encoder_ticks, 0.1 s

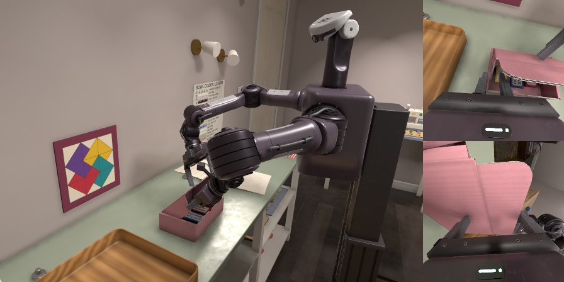R joints 91 13 -106 64 -64 53 75, 499 38 1022, -49 54 -68, -77 10 63, 110. L joints 93 58 -125 130 -26 -53 -50, 486 155 971, 68 -9 -72, -8 -100 5, 25. Torso joints 814. Base. Camera 137 983 1517, 31 -90 -32, -94 -34 4
3082,2195,838,2771,1318,2649,2906,110,3106,2705,625,3525,1752,1440,1484,25,814,0,0,2048

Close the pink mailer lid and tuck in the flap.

3081,2191,836,2768,1317,2652,2906,110,3106,2831,624,3535,1808,1508,1353,65,814,0,0,2048
